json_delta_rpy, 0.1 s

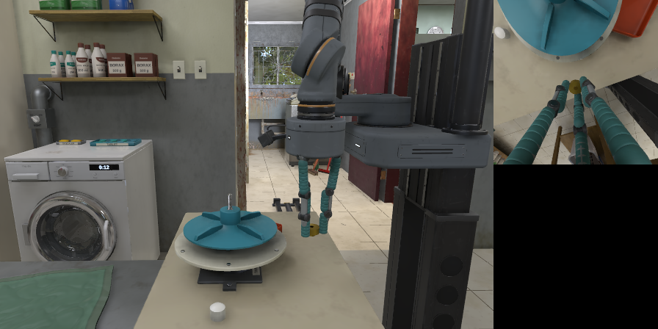R 316 350 98, 0 -2 -100, 35 -93 1, 27. Camera 435 942 350, 0 -98 -22, -100 0 -1

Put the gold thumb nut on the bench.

{"arm": {"position": {"x": -0.6, "y": 0.1, "z": -18.8}, "grip": 0.00}}
